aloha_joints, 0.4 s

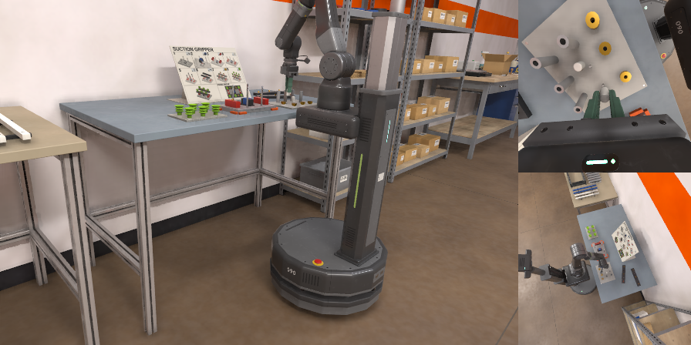R joints -2 26 119 0 35 -60, 372 -55 931, 0 0 -100, -88 47 0, 17. Torso joints 490. Base. Camera -880 1415 1153, 66 -68 -33, -70 -71 5
[-0.034, 0.457, 2.077, -0.001, 0.606, -1.049, 0.15, 0.490, 0.000, 0.000, 0.000]

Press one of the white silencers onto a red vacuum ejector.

[-0.293, 0.428, 2.056, 0.002, 0.655, -0.799, 0.00, 0.490, 0.000, 0.000, 0.000]
